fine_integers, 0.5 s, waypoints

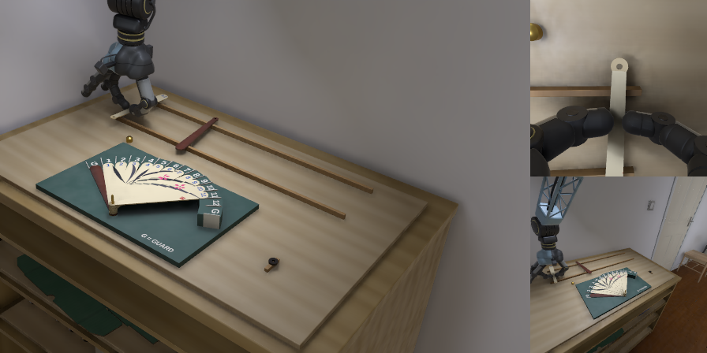R 812 245 818, -1 8 -100, -3 100 8, 7, tips 0 -17 157, 30 120 161, 0 13 159, -30 119 162. Camera -65 -796 1472, 69 49 -52, 61 -79 7
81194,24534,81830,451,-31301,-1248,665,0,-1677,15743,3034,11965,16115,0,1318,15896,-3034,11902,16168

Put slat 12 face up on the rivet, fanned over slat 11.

76449,18286,86448,-2475,-31268,-1238,0,0,-1398,15612,3034,11123,16716,0,998,15741,-3034,11046,16722
